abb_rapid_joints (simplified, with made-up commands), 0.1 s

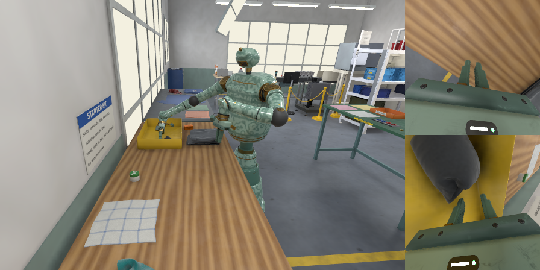R joints 54 39 -58 40 132 -64 -167, 594 -343 852, 37 57 -73, 24 70 67, 37. L joints 75 54 -72 119 110 -113 98, 440 240 1040, 17 0 -99, -1 -100 -1, 12. Torso joints 395. Base. Camera 1111 1201 1518, -47 -81 -36, -87 50 2
T_ROB_R: MoveAbsJ [53.7,39.2,-58.3,40.2,131.5,-64.2,-167.0], v10, fine, tool0;
T_ROB_R: g_MoveTo 36.8;
T_ROB_L: MoveAbsJ [74.9,54.2,-71.8,118.5,109.7,-113.5,98.2], v10, fine, tool0;
T_ROB_L: g_MoveTo 11.9;
Set_torso [394.8];
Set_base [0.0,0.0,0.0];

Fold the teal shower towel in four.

T_ROB_R: MoveAbsJ [54.1,39.2,-58.2,39.6,131.6,-64.8,-166.9], v50, fine, tool0;
T_ROB_R: g_MoveTo 35.4;
